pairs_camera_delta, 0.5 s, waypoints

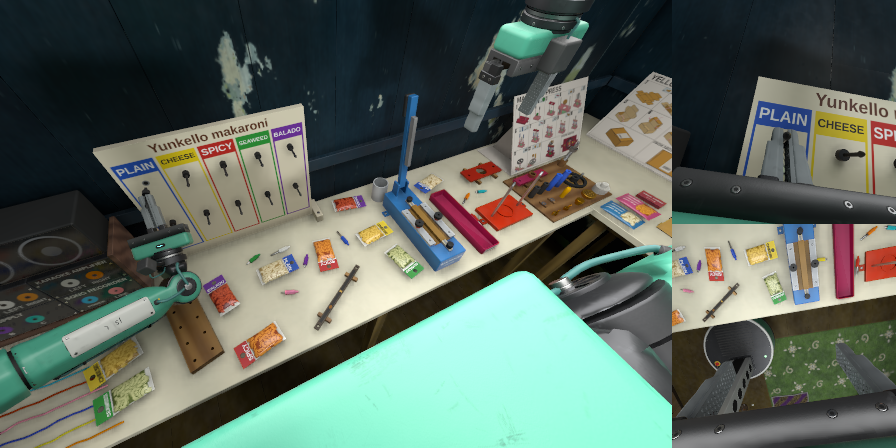R 265 -177 440, -1 63 77, 90 -33 28, 110. L -420 -51 611, -34 -94 -3, 90 -33 27, 3. Base. Camera 746, 1 -63 -78

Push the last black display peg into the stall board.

R: position x=+0 y=+0 z=+0 rotation rx=-0.1 ry=+0.0 rz=+0.0 | L: position x=-11 y=-18 z=+15 rotation rx=-0.2 ry=+0.1 rz=-0.1 grip=-3 | base forward=+0 left=+0 turn_left=+0.0
